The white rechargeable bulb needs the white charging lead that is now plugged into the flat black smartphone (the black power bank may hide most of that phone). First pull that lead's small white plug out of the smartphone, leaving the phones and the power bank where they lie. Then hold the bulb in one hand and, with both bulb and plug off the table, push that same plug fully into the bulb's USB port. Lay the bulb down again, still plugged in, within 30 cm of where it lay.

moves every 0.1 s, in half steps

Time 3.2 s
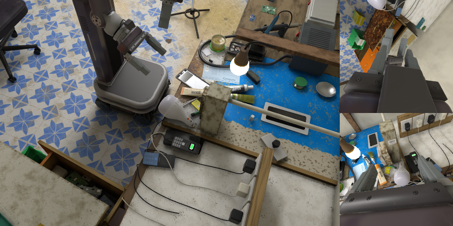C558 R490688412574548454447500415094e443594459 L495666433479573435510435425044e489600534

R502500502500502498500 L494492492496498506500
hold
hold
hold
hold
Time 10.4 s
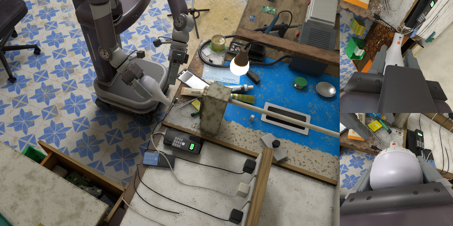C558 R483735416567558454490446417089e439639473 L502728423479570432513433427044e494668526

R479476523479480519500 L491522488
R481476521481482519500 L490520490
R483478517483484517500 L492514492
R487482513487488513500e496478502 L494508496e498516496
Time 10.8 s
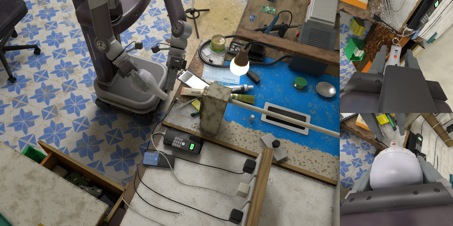C558 R479731419565561454507435424089e437634480 L501733421479570432513433427044e493674523

R494490508494494506500 L496504500e498510498
R498496504
hold
hold
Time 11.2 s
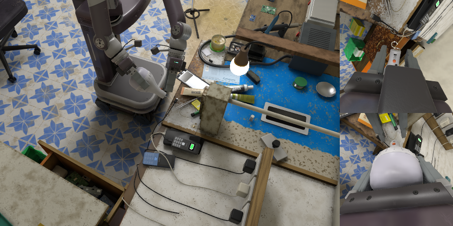C558 R478729421564561454513433427089e437632480 L500734420479570432513433427044e493675523

L486500497498498502500
L472504491
L470506491
L475504489498500502500
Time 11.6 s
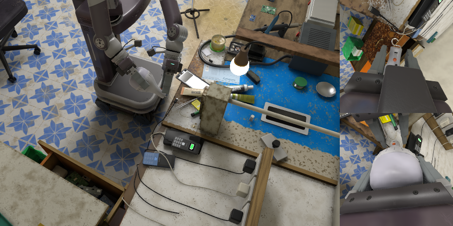C558 R478729421564561454513433427089e437632480 L496735418479569431514432428044e491677522

L478506491
L482508493
hold
hold
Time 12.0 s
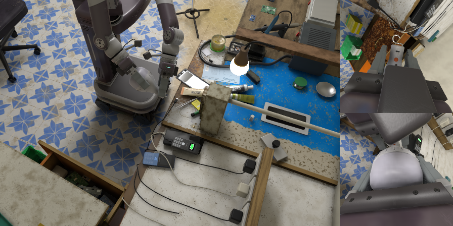C558 R478729421564561454513433427089e437632480 L492737416478569431514432428044e489681521

L498496502
hold
L498498504500500500460
L500498504500500500460
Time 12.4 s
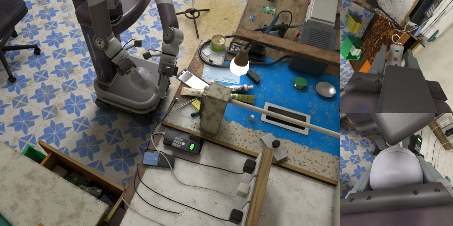C558 R478729421564561454513433427089e437632480 L492737416478568431515432428044e489681521

L500496502500500500460
L500496502500500500490
L500498504500500500490
L500498504500500500490
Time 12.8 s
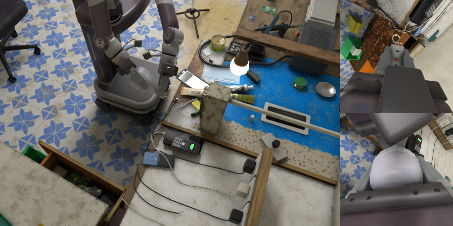C558 R478729420564561454513433427089e437632480 L492737416478569431514432428028e489681521

hold
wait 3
R498498504500500500510
hold
L498496504
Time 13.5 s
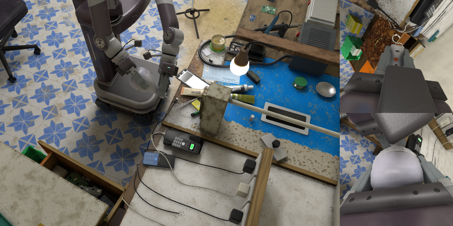C558 R478729421564561454512433427094e437632480 L492737416478569431514432428028e489681521

hold
R492490508e496490498 Le498502500
R477476517e490476508 Le500504500
R465464526e483468519 Le500506500
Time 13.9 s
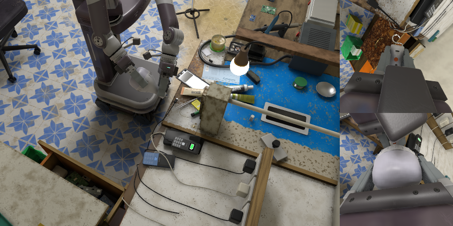C558 R476727422564561454513433427094e436630481 L492737416478569431514432428028e489681521

R459458530
R459478514504502496500
R463512484514508491500
R470542457523512485500
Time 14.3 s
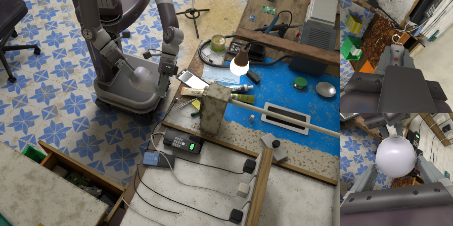C558 R467723424565561455508436424094e431627482 L492736416478569431514432428028e489682521

R479560441527514481500
R489562437527516481500
R501554440527518481500
R515542441527518481500
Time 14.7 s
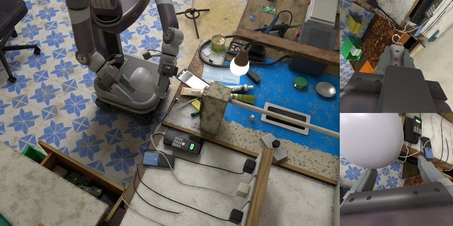C558 R464737410570560461491454412094e427639462 L492737415478569431514432428028e489681521

R527530441525518481500
R539520442525518481500
R551512442527516481500
R559506443527516481500
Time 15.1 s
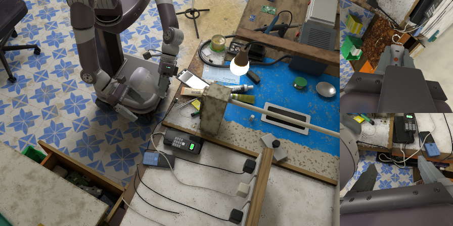C558 R473743397574557465475476406094e431649451 L492737416478569431514432428028e489681521

R561502443525518481500
R554500449523516483500
R546498458519512487500
R531496473512510491500
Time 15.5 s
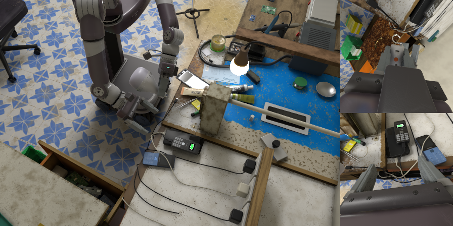C558 R484744385578554468463497407094e437656444 L492737415478569431514432428028e489681521

hold
R502494498
hold
hold
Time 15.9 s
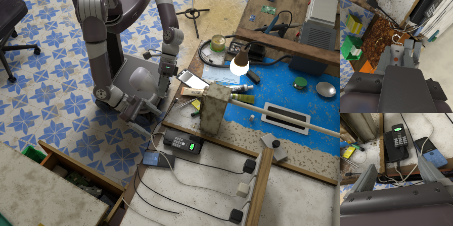C558 R486744384578553467461500408094e438656444 L492737416478569431514432428028e489681521

R516512507496500494460
R531526511495500488460
R537534512495500486460
R536534508495500488463
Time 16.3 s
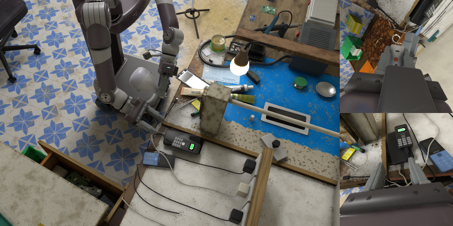C558 R492749385581547466461500408049e441663442 L492737416478569431514432428028e489681521

R526530503494500490500e510560506 Le500502500
R514524499496500492500e501564524 Le500500500
R504514492e497546516 Le500500500
R499506486
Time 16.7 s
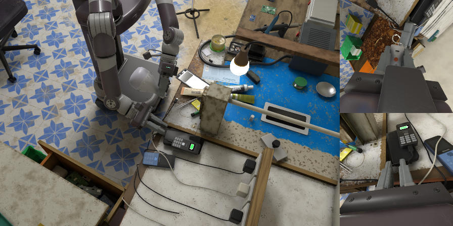C558 R496755384584541465461500408018e442674444 L492736415478569431514432428028e489680521

R499510488
R500512492
R504508496
R508504498
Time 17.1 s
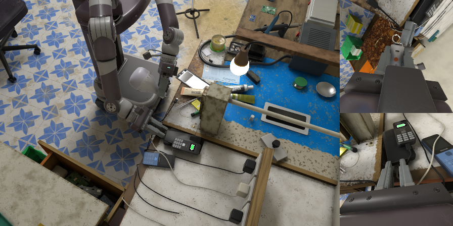C558 R496757382584541465461500408018e442677443 L492737416478569431514432428028e489681521

hold
hold
hold
R500496502
R502494502
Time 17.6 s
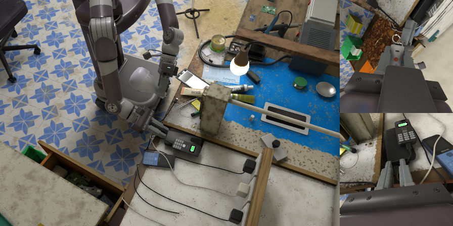C558 R497757381584541465461500408018e443678443 L492737416478569431514432428028e489681521

hold
hold
hold
R500496502498500498482
hold
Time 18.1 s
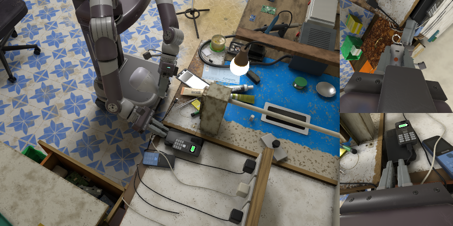C558 R498757381584540464461500408010e443678443 L492737416478569431514432428028e489681521

R498496502500500500500
hold
R498498502500500502500
R498502502502500506500
R498504504505500512500
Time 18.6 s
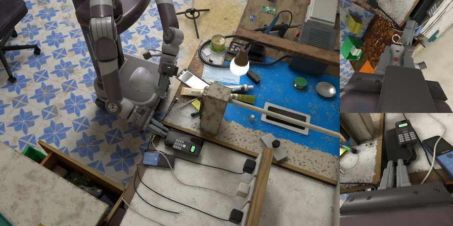C558 R498757381584542465462500408010e443677443 L492737416478569431514432428028e489681521

R496506504507502518500
R494508504507502520500
R492508506509502522500
R490508506509500522500
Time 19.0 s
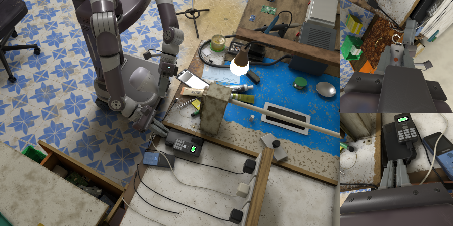C558 R498758381577554467461499408010e445672443 L492737416478569431514432428028e489681521

R490508508509500520500
R492506506507502516500
R494502506505502512500
hold
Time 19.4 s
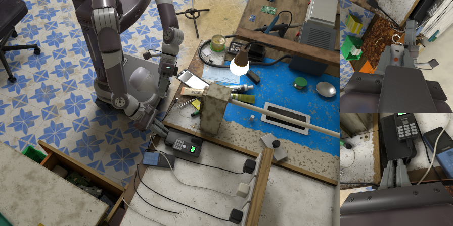C558 R497758381572563470461500408010e447669444 L492737416478569431514432428028e489681521

hold
R496498504500500502510
R500496502500500500506
R506494500
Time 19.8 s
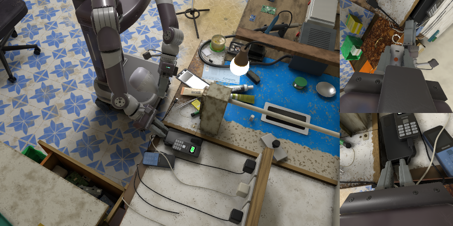C558 R497758381571563470461500408016e447668444 L492737416478569431514432428028e489681521

R508494500
R508496498
R508496498 L498498504
hold
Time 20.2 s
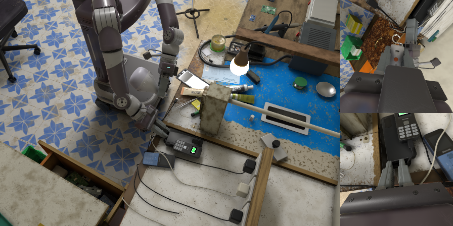C558 R498757381571563470461500408016e448668444 L492737416478569431514432428028e489681521

hold
hold
R500498502498500500484
hold
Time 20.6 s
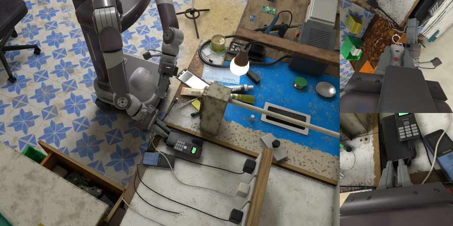C558 R499757381571563470461500408010e448668444 L492737416478569431514432428028e489681521

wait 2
R500502504500500500500
R498508504502500502500
R496512506504500506500
R494516506505500514500
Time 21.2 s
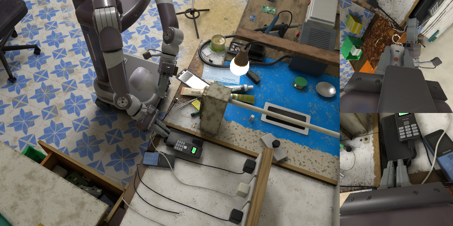C558 R499757381571564470461500408010e448669443 L492737416478569431514432428028e489681521

R492520508509500522500 L500498502
R492518508511500525500
R492518508511500525500
R492516508509500524500
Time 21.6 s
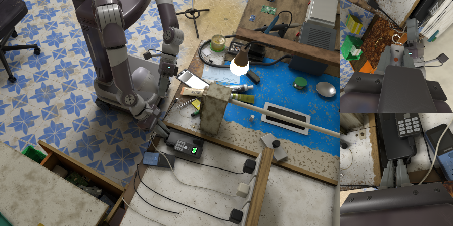C558 R498758381562574474462500408010e451665443 L492737416478569431514432428028e489681521

R492516508509502522500
R492516508509502522500
R494510506507500516500
R496502504504500506500
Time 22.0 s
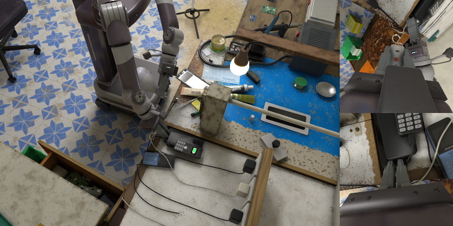C558 R498759381549585479461499408010e455663442 L492737416478569431514432428028e489681521

R498498504500500500500
hold
hold
R498496502
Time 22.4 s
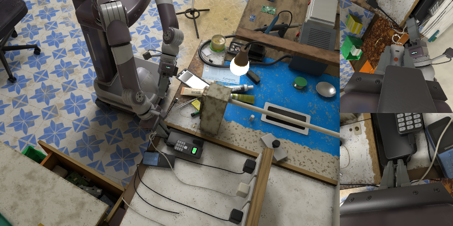C558 R497759381549584479461499408010e454662443 L492737415478569431514432428028e489681521

hold
R500498502
hold
hold
R500498504
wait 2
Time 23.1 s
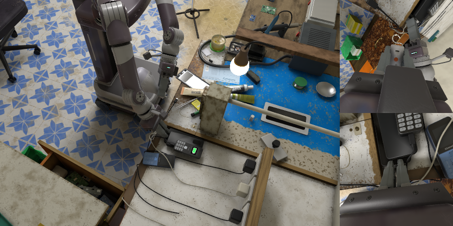C558 R498759381549585479461499408010e455662443 L492737415478569431514432428028e489681521

hold
R500500502500500500510
R500500502500500500507
R500498502
hold
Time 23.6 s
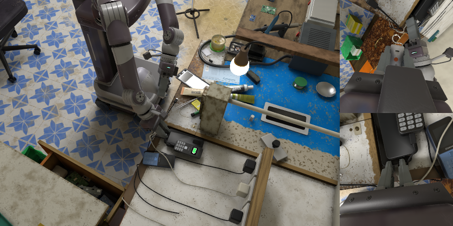C558 R498759382549585479461500408017e455662443 L492737416478569431514432428028e489681521

R500498504498500494500
R498496504495500486500
R496494506491500480500
R494494506489500473500
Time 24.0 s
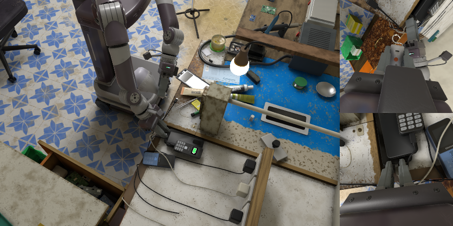C558 R497759382557579476461500408017e452663443 L492737415478569431514432428028e489681521

R494494506489500471500
R494494504489500471500
R494496504487500471500
R494496506487500469500
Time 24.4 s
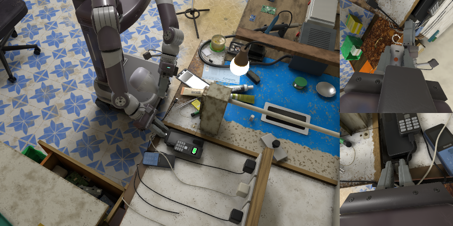C558 R496758382572562470461500408017e446668444 L492737415478569431514432428028e489681521

R494496506489500473500
R496498504491500480500
R498500504495500486500
hold
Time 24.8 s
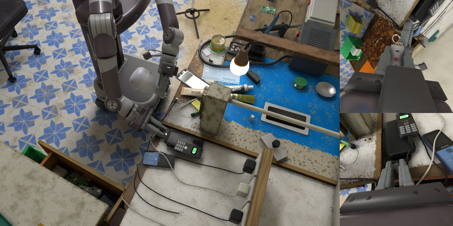C558 R495758383581547466461500408017e443674443 L492737416478569431514432428028e489681521

hold
R500500502500500502483
hold
hold
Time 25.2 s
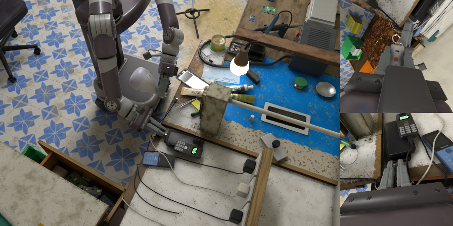C558 R495758383581547465461499408010e443675443 L492737416478569431514432428028e489681521

R500500504502500500500
L498496504500500498500
R498494504 L500494506499502488500
R496488506 L502490508497506478500
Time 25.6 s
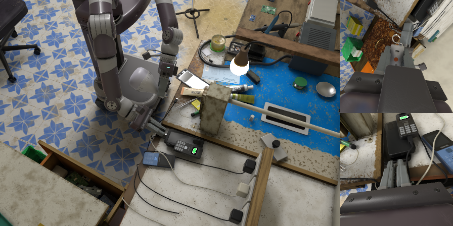C558 R495758383581547465461500408010e443674443 L492736416480569431511431428028e488679521

R492478506504504502500 L502486508497508472500
R490474508506508504500 L502484510500508468500
R487470511510508506500 L502484510498508466500
R485468513512510507500 L502484508498510464500
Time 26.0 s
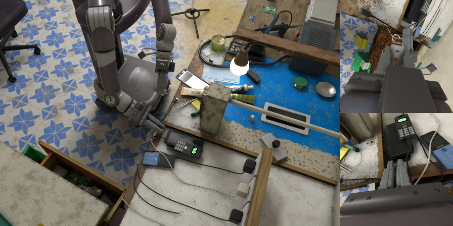C558 R493754384579550464457502410010e442667446 L493734417491571431492430429028e484672522

R485462515512512507500 L504484508498510464500
R487456521512514509500 L504484508498508466500
R487452523514514509500 L504484510498508466500
R489452525514512509500 L502482510498508466500
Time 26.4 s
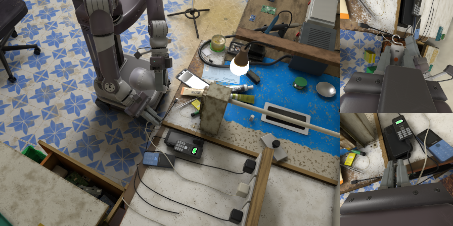C558 R490745387572557461448508415010e443655452 L494731418506570429468434432028e480666523

R489452524514512509500 L502482508500508466500
R487452523514514509500 L504484506500510464500
R487452525514514509500 L502484502498510464500
R489450525514512509500 L500486500496508466500
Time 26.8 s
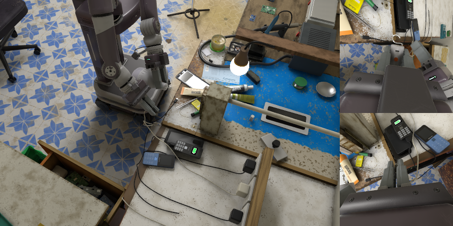C558 R487735392564566460439513422010e443642460 L494728419519566428447445436028e476663524

R489450524514512509500 L498486498496508464500
R489452524514514507500 L496486494498510464500
R487452525514514507500 L496488492498510464500
R487450525514512509500 L494490490498510464500
